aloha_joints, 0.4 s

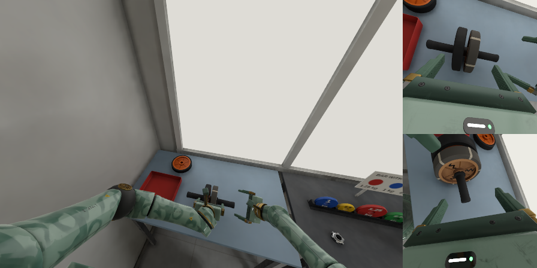R joints 18 20 -40 57 95 -33 -107, 464 -125 175, 46 61 -64, 85 -12 50, 110. L joints 46 13 -106 80 20 -75 -56, 417 26 215, 66 -6 -75, -8 -100 1, 110. Torso joints 680. Base. Head 10 38. Camera 96 15 911, 77 14 -62, 17 -98 0
[0.794, 0.224, -1.846, 1.403, 0.353, -1.311, -0.978, 1.00, 0.314, 0.341, -0.694, 0.998, 1.651, -0.583, -1.860, 1.00, 0.680, 0.000, 0.000, 0.000, 0.176, 0.665]

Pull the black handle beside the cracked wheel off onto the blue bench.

[0.794, 0.223, -1.846, 1.403, 0.353, -1.311, -0.978, 1.00, 0.319, 0.332, -0.700, 1.000, 1.622, -0.571, -1.910, 1.00, 0.680, 0.000, 0.000, 0.000, 0.176, 0.666]
